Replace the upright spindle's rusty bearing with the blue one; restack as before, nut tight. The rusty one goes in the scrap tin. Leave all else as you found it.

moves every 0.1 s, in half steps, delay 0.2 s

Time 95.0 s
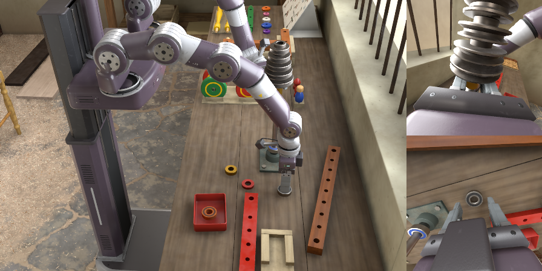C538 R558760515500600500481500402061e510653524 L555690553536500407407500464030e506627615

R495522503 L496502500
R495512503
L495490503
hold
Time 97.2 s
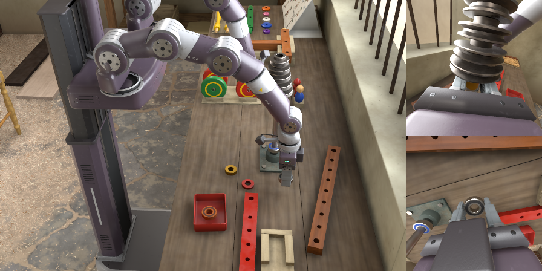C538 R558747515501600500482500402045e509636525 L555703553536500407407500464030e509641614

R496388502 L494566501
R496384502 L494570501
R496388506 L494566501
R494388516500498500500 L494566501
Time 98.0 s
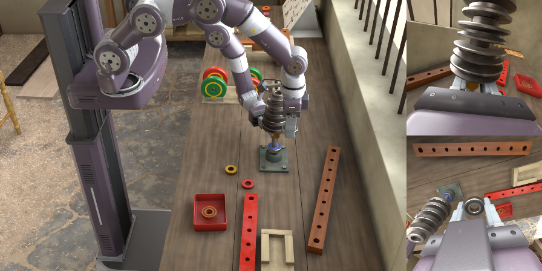C538 R558701520501600500485500401045e498604530 L555736553536500407407499464030e507674615

R484482605500476500500 L494510501
R483494603500476500500 L494502501
R484500596500478500500 L495504498500500500512
R486502578502482499500 L495502498
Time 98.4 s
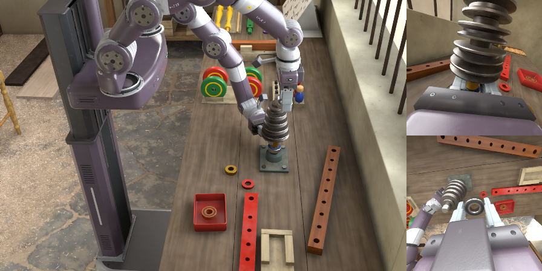C538 R556695540500600499501499400045e496599541 L555743553537500407407500463030e505680615

R487502557503486501500
R492502530 L496500500
R497498508500498500500
hold
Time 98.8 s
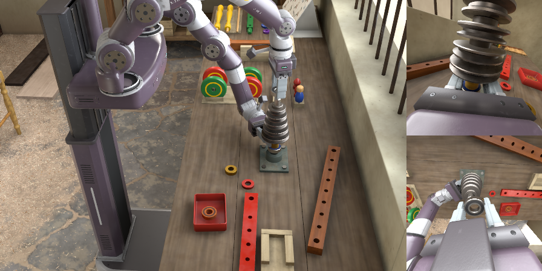C538 R554696555500600500514500401045e495600548 L555744553537500407407500463042e504682615

hold
hold
hold
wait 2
R499498498 L496502500
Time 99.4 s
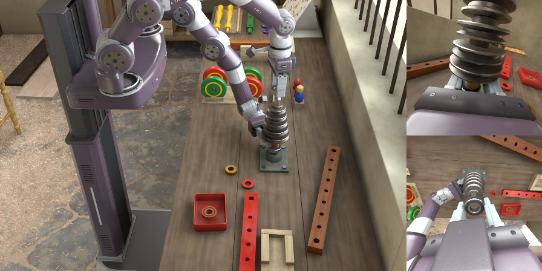C538 R554696555500600500514500401045e496600548 L555744553536500407407499464042e504682615

hold
R498498501
hold
hold
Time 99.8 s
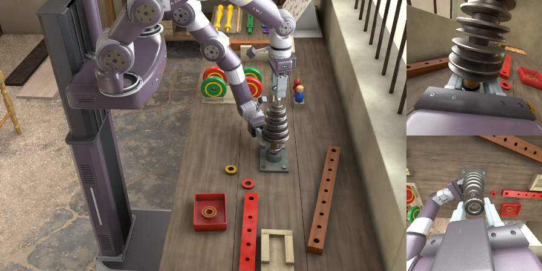C538 R554696555500600500514500401045e496600548 L555744552536500407407499464042e504682615

R498508501 L491498518
R498520501 L482498537
R498528501 L479496554
R499528503 L475496563499502503500
R496532500 L468498573498502505500
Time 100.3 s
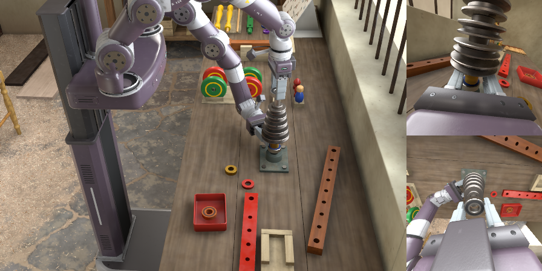C538 R554699555500600500514500401045e497603548 L552744558537500407407499463042e505680619

R496542500 L466496578497500508500
R496550500 L466480574495494513500
R496550500 L464464564494490520500
R495540498 L462452551492486526500
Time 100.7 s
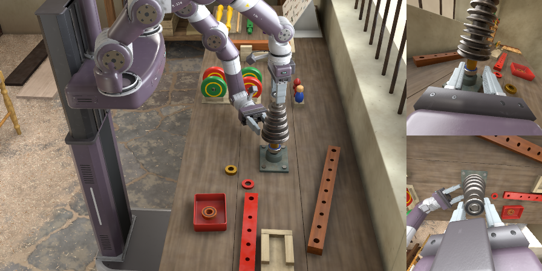C538 R554703556501600500514500401045e499605548 L545743574537501407407495463042e506675630

L463446540491484528500
L468448531492486524500
Re505514502 L475458523493490519500e505452515
L485476511496494511500
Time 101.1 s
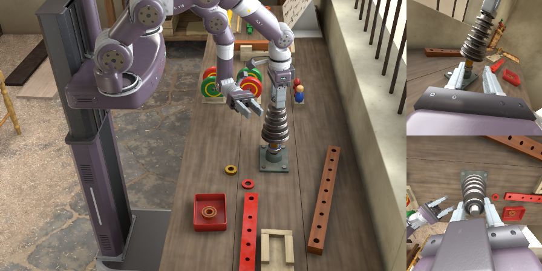C538 R554706556501600500514500401045e499607548 L537733585547504412415475453042e506661636

hold
R496522500501498502500
hold
hold
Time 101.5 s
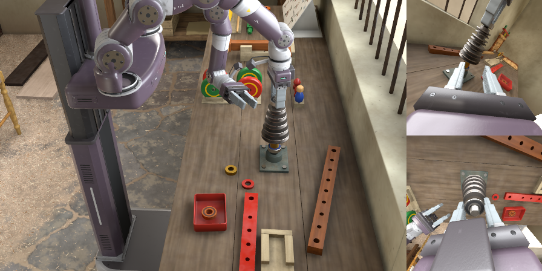C538 R554706556501600500514500401045e499607548 L534729587550506414419469450042e507657638

hold
hold
L504500500
L506500499
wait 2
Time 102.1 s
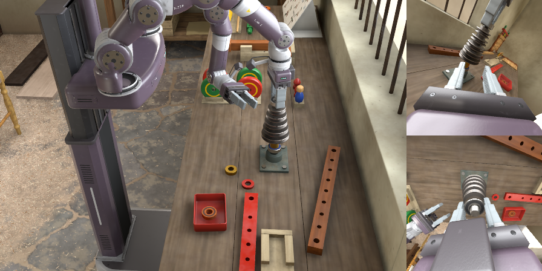C538 R554706556501600500514500401045e499607548 L535729587550505414419469451042e507657638

R496528500
R496534500
hold
hold
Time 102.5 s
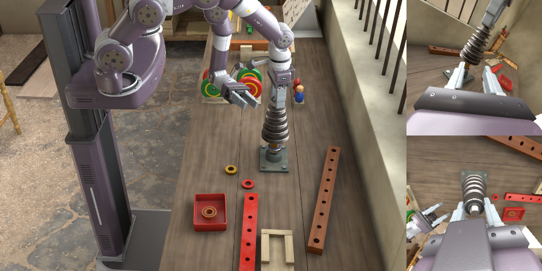C538 R554707556501600500515500401045e500607548 L535729587550505414419469451042e507657638

R496512500
R496502500501500502512
R496498500
R497494499
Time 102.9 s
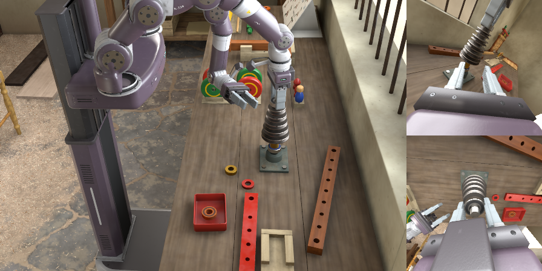C538 R554707556501600500515500401047e499607548 L535729587550505414419469451042e507657638

hold
R495492498
R497472499
R499450498
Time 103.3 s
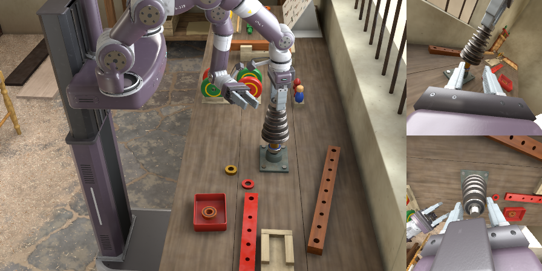C538 R554707556500600500515500401057e499606548 L535729587550505414419469451042e507657638

R497440499
R494444496500502500500
R482464480500506500500
R465488459498508501500
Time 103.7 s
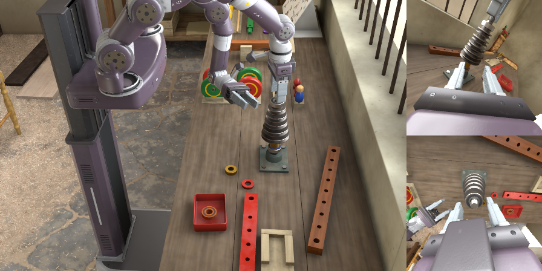C538 R554697555501600500515500401057e495600547 L535729587550505414419469451042e507657638

R448500438498512501500
R440502425500518500500
R433506419501520502500
R433514419501522502500
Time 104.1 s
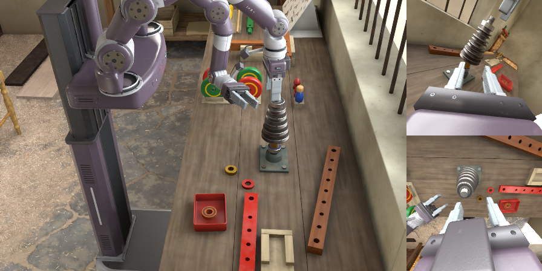C538 R546694546501600500507500400057e489593541 L536729587550505414419469451042e507657638

R439536427498520501500
R448558438498518501500
R463578455498514501500
R475592472498510501500
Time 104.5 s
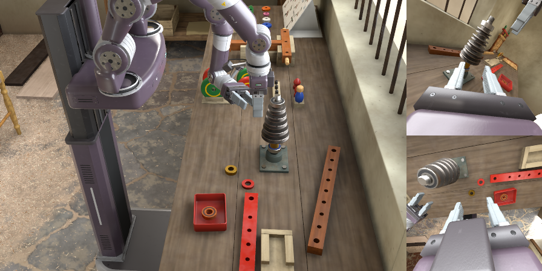C538 R532700529501600500492500400057e485592533 L535729587550505414419469451042e507657638

R489598485
R496602495
R498602501
R498602501
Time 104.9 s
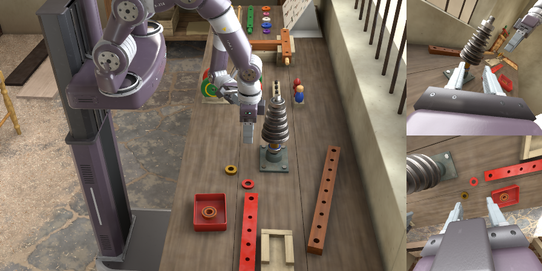C538 R528720524499600500485500401057e494605529 L535729587550506414419469451042e507657638

R498604501
R498600501501500497500
R498584501
R498564501
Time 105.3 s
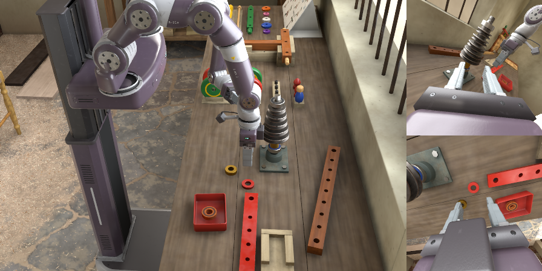C538 R528745524499600500485500401057e502623528 L535729587550506414419469451042e507657638

R498534501
R498510501
hold
hold
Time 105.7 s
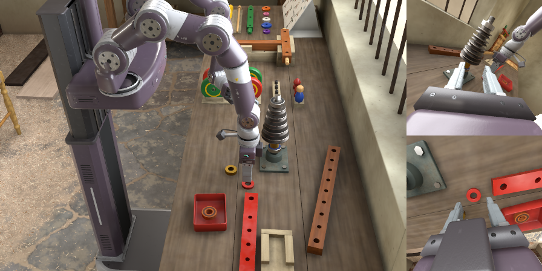C538 R528754524500600500485500401057e504631528 L535729587550506414419469451042e507657638

R500516500
R503532501
R503538501
R500538500
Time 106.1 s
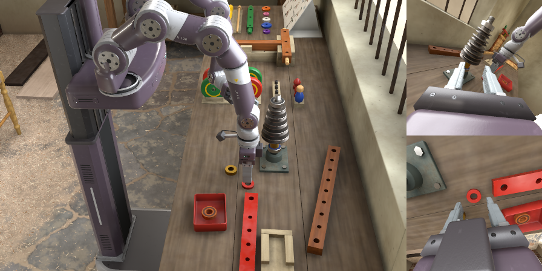C538 R528757524500600500485500401057e505635528 L535729587550505414419469451042e507657638

R498532501
R498524501
R498514501
hold
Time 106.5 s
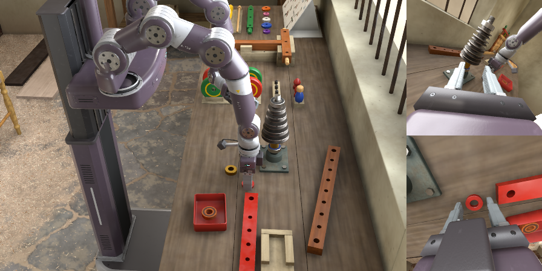C538 R528765524500600500485500401057e506642528 L535729587550506414419469451042e507657638

hold
R500496500500500500460
R498498501500500500460
R497498499500500500460
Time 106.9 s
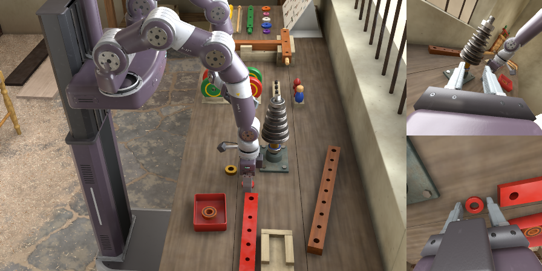C538 R528766524500600500485500401057e506643528 L535729587550506414419469451042e507657638

R497498499500500500490
R500498500500500500490
R498498501499500498490
hold
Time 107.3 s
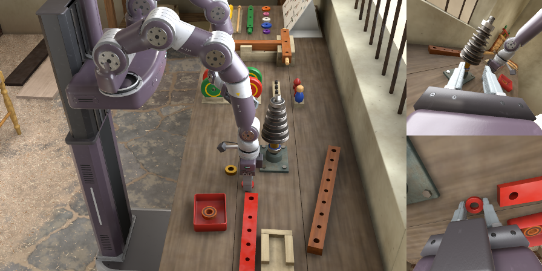C538 R528766524500600500485500401040e506643528 L535729587550506414419469451042e507657638

R498498501500500500500
hold
hold
hold
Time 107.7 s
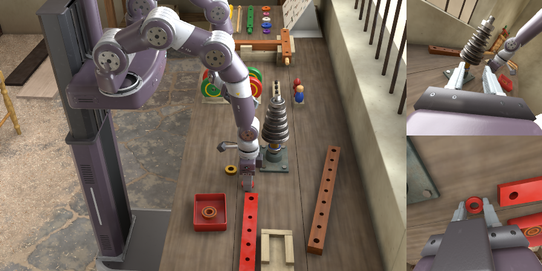C538 R528766524500600500485500401040e506643528 L535729587550506414419469451042e507657638

R497472499
R497442499
R498416501
R498400501
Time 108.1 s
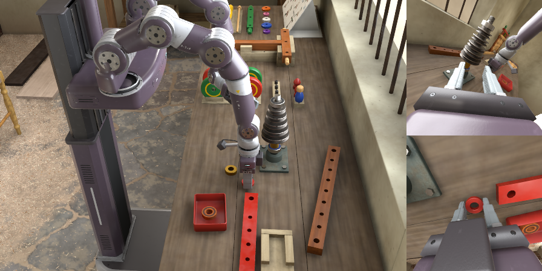C538 R528760524501600500485500401040e505637528 L536729587550506414419469451042e507657638

R498390501
R498392501
R498392501
R496392500
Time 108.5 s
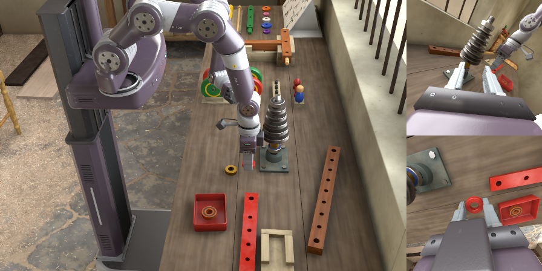C538 R529738524501600500485500401040e499616529 L535729587550505414419469451042e507657638

R498390501
R501390502501498502500
R505392511501496502500
R515398522501494502500
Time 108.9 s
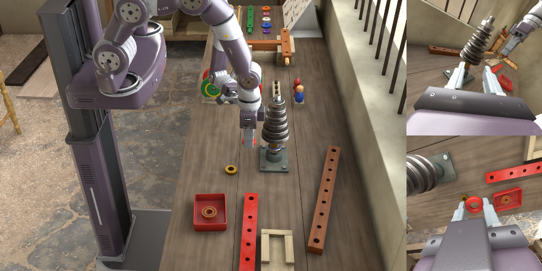C538 R529714524501600500486500401040e490599530 L535729587550505414419469451042e507657638

R531416541498488501500
R546436560500482500500
R556462575501478502500
R561486582500478500500
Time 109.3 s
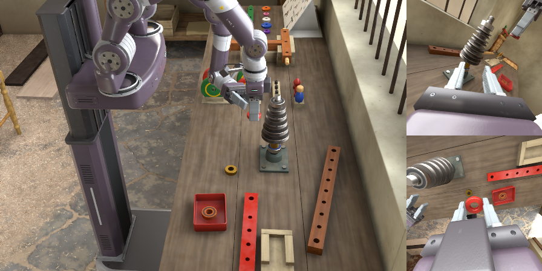C538 R535696533500600500494500400040e485590536 L535729587550505414419469451042e507657638

R562500579502480499500
R555502573502482499500
R544504559501486497500
R531504543501490497500
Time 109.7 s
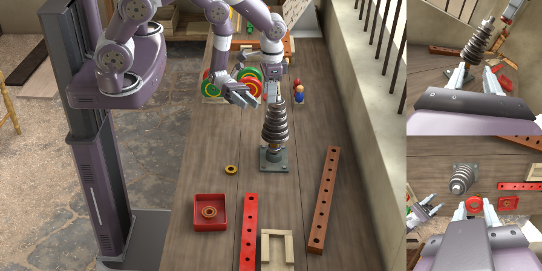C538 R550695551499600499511500401040e492597544 L536729587550506414419469451042e507657638

R515502522
hold
hold
hold
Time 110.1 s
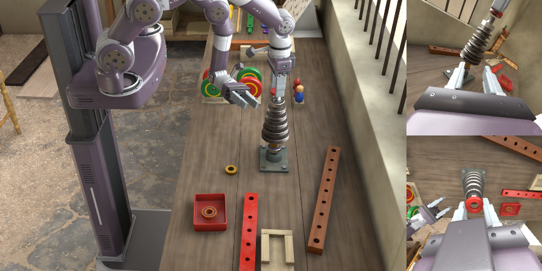C538 R553696555500600500514500401040e495600547 L535729587550505414419469451042e507657638

hold
hold
R500498500
R499498498
hold
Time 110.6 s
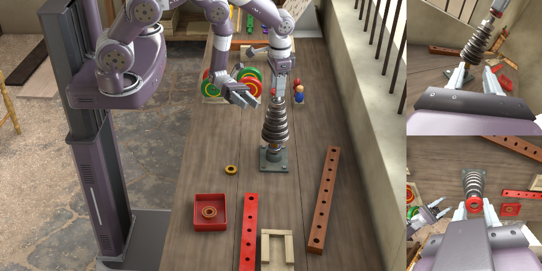C538 R553696555500600500514500401040e495600547 L535729587550505414419469451042e507657638

hold
hold
R498506501
R499516503
R499520503
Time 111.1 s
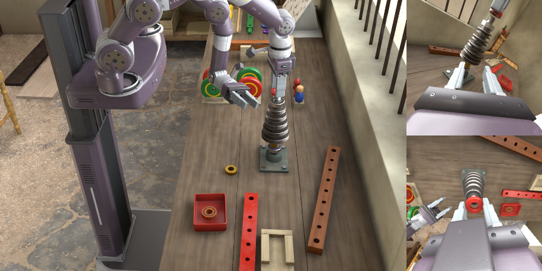C538 R553696555500600500514500401040e496601547 L535729587550505414419469451042e507657638

R498522501
R497522499
R497518499
R497510499
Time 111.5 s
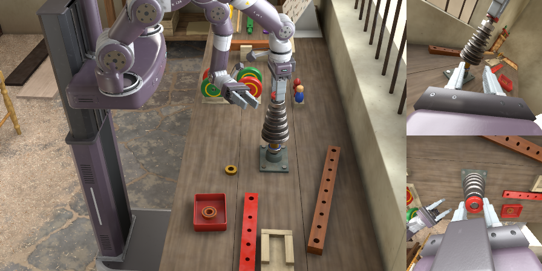C538 R554701555500600500514500401040e497604548 L536729587550506414419469451042e507657638

hold
hold
R497500499500500500516
hold
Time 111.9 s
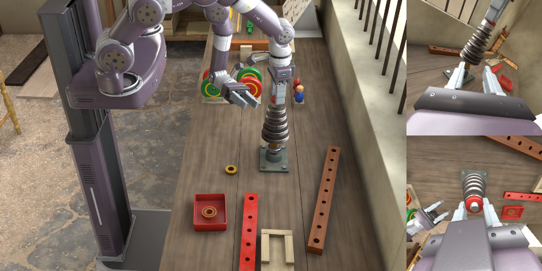C538 R554703555500600500514500401040e498604548 L535729587550505414419469451042e507657638

hold
hold
R497488499500492500500
R497470499500480500500
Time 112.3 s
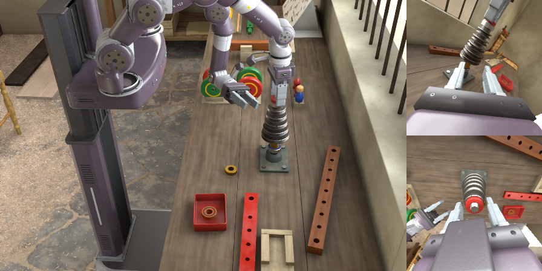C538 R554703555500600500514500401056e498605548 L535729587550505414419469451042e507657638

R497458499500472500500
R496458500500470500500
R484468494500468500500
R462484485500468500500
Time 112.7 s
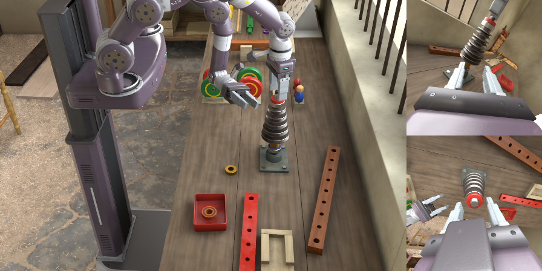C538 R553695555500600500535500406056e495600548 L535729587550505414419469451042e507657638

R436496477500470500500
R415500470500470500500
R404504466500470500500
R401508465498470501500
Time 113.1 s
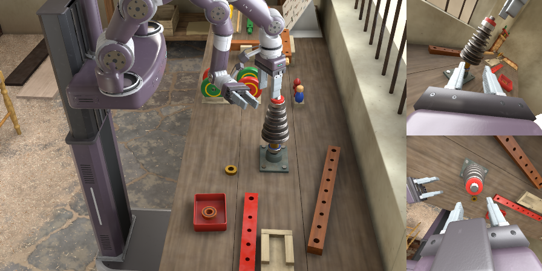C538 R541694551501600500554500416056e487592545 L536729587550505414419469451042e507657638

R406522465499470503500
R416544469499470503500
R435568476499470503500
R456584483500470500500
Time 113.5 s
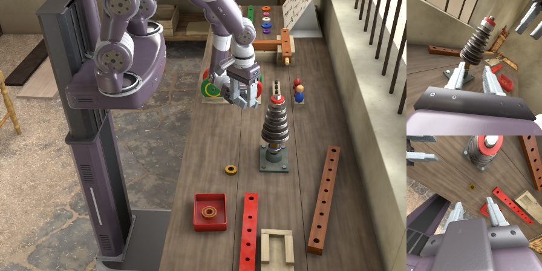C538 R521700544501600500572500431056e479587541 L535729587550505414419469451042e507657638

R473596491500470500500
R485598496500470500500
R495600498500470500500
R498600501499470498500
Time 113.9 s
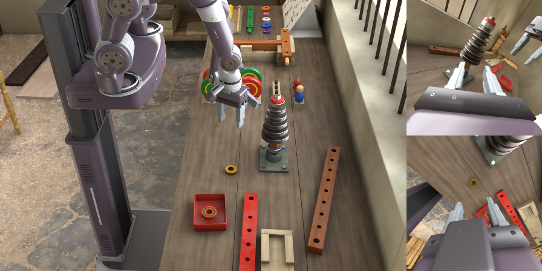C538 R515720542500600501586501449056e488599541 L536729587550506414419469451042e507657638

R498602501499468498500
R498602501499468498500
R500592500499470498500
R500572500501470497500
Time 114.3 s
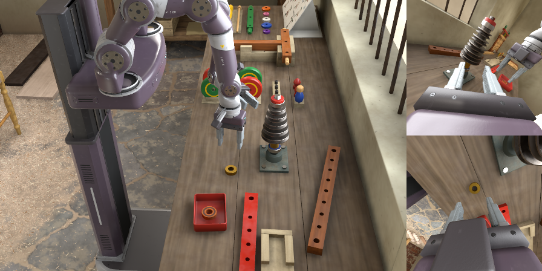C538 R514743542499600500596501471056e498618542 L535729587550506414419469451042e507657638

R500548500501476497500
R500520500
hold
R498498501500500500500
